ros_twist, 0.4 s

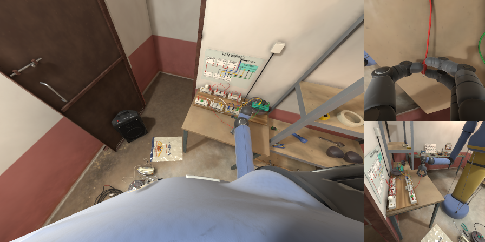R 573 -510 809, -2 -9 -100, 59 -81 6, 3, tips 0 -14 159, 15 11 160, -15 13 161. Base. Camera 123 -12 1735, 53 -4 -84, -8 -100 0

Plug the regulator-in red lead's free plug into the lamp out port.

twist: {linear: {x: 0.000, y: 0.000, z: 0.011}, angular: {x: 0.00, y: 0.00, z: 0.00}}
gripper: {position: 0.000}
thumb: {thumb_x: 0.000, thumb_y: 0.000, thumb_z: 0.000}
index: {index_x: 0.000, index_y: -0.005, index_z: -0.002}
middle: {middle_x: 0.000, middle_y: -0.002, middle_z: -0.001}
cmd_vel: {linear: {x: 0.000, y: 0.000}, angular: {z: 0.000}}
